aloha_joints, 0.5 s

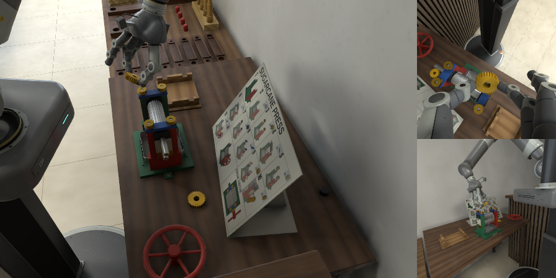R joints -35 33 27 108 -32 82 -95, 261 343 273, -30 -33 -89, -74 67 0, 43, tips 0 -34 175, 30 94 176, 0 33 177, -30 95 176. Torso joints 884. Base. Camera 532 -427 845, -6 68 -73, 100 9 0
[-0.608, 0.570, 0.473, 1.885, -0.560, 1.429, -1.661, 0.29, 0.000, -0.034, 0.175, 0.030, 0.094, 0.176, 0.000, 0.033, 0.177, -0.030, 0.095, 0.176, 0.884, 0.000, 0.000, 0.000]

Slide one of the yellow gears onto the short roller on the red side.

[-0.346, 0.563, 0.363, 1.928, -0.408, 1.593, -1.677, 0.19, 0.000, -0.013, 0.168, 0.030, 0.094, 0.176, 0.000, 0.002, 0.167, -0.030, 0.095, 0.176, 0.884, 0.000, 0.000, 0.000]
